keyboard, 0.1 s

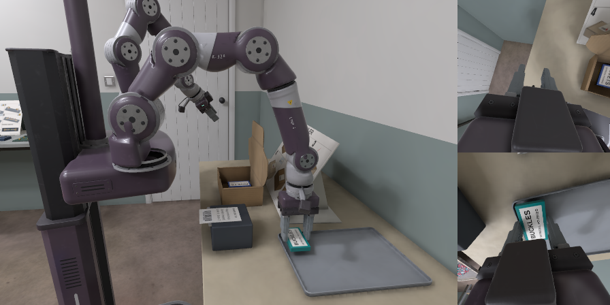R 182 421 610, 1 100 0, 100 -1 8, 51. L -67 183 1177, 51 70 50, 25 44 -86, 36. Base. Camera 459, 0 29 96, 100 0 0

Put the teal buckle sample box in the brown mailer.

R> a5 r13 w7 e3 x9
